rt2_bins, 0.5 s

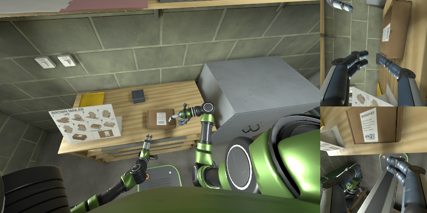R 420 -164 214, 6 50 -87, -10 -86 -50, 61, tips 0 -39 145, 12 38 147, -12 38 147. L 353 25 149, 94 -34 -5, -4 3 -100, 24, tips 0 21 145, 12 -20 146, -12 -20 147. Base. Head -9 57. Camera 101 -10 925, 54 -8 -84, -15 -99 0

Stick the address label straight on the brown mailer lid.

0 128 127 128 128 128 128 131 128 128 128 128 128 128 128 128 128 125 128 129 128 128 128 206 128 128 128 128 128 128 128 128 128 128 128 128 128 128
